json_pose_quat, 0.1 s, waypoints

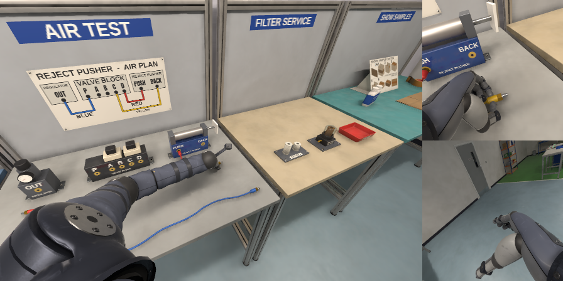R 383 -402 523, 80 -16 -57, -19 -98 0, 96, tips 15 -12 123, 21 106 124, 4 106 125, -13 107 122, -28 104 102. L 628 402 -4, 37 -19 -91, -46 -89 0, 2, tips 18 -33 105, 19 -58 106, 7 -44 71, -10 -40 63, -21 -39 57. Base. Head 37 38. Camera 119 52 645, 63 47 -62, 60 -80 0
{"right": {"position": [0.383, -0.402, 0.523], "rotation": [0.044, 0.883, -0.086, 0.460], "gripper": 0.096, "thumb": [0.015, -0.012, 0.123], "index": [0.021, 0.106, 0.124], "middle": [0.004, 0.106, 0.125], "ring": [-0.013, 0.107, 0.122], "little": [-0.028, 0.104, 0.102]}, "left": {"position": [0.628, 0.402, -0.004], "rotation": [0.051, 0.949, -0.230, 0.209], "gripper": 0.002, "thumb": [0.018, -0.033, 0.105], "index": [0.019, -0.058, 0.106], "middle": [0.007, -0.044, 0.071], "ring": [-0.010, -0.040, 0.063], "little": [-0.021, -0.039, 0.057]}, "base": [0.000, 0.000, 0.000], "head": [0.647, 0.668]}

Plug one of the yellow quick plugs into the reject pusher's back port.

{"left": {"position": [0.627, 0.402, -0.005], "rotation": [0.050, 0.949, -0.231, 0.210], "gripper": 0.000, "thumb": [0.019, -0.042, 0.102], "index": [0.021, -0.048, 0.103], "middle": [0.007, -0.044, 0.068], "ring": [-0.010, -0.040, 0.061], "little": [-0.020, -0.039, 0.054]}, "head": [0.640, 0.669]}
